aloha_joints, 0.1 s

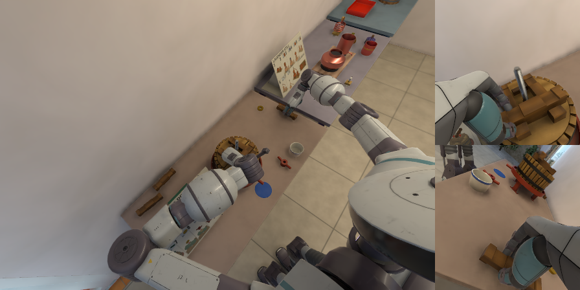R joints 67 49 -34 33 93 -93 -123, 674 -658 32, 8 0 -100, -5 100 0, 27, tips 22 34 154, 29 82 155, 6 82 155. L joints 95 35 -91 132 34 -90 109, 556 -39 246, 3 -22 -97, -99 -14 0, 24, tips 21 -36 153, 29 -80 154, 5 -80 154. Torso joints 492. Base. Camera 244 264 1104, 44 -30 -85, -64 -77 -6
[1.651, 0.611, -1.590, 2.302, 0.586, -1.570, 1.899, 0.20, 0.021, -0.036, 0.153, 0.029, -0.080, 0.154, 0.005, -0.080, 0.154, 1.176, 0.850, -0.594, 0.576, 1.620, -1.623, -2.152, 0.23, 0.022, 0.034, 0.154, 0.029, 0.082, 0.155, 0.006, 0.082, 0.155, 0.492, 0.000, 0.000, 0.000]

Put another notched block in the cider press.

[1.650, 0.611, -1.591, 2.301, 0.583, -1.568, 1.900, 0.08, 0.024, -0.067, 0.142, 0.029, -0.060, 0.147, 0.006, -0.069, 0.150, 1.178, 0.849, -0.595, 0.572, 1.619, -1.623, -2.153, 0.10, 0.022, 0.041, 0.152, 0.029, 0.077, 0.153, 0.006, 0.078, 0.155, 0.492, 0.000, 0.000, 0.000]
